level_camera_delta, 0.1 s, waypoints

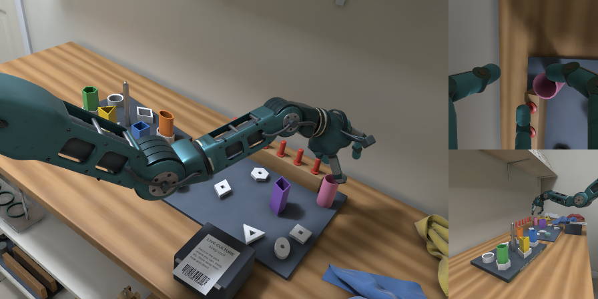R 327 574 731, 52 83 19, -78 56 -29, 58, tips 0 -37 152, 32 19 152, -32 19 152. Base. Camera 711, 6 61 79, 100 -10 0

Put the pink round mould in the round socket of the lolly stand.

R499521501500500500499t500500500i500500500m501499499 B500500500
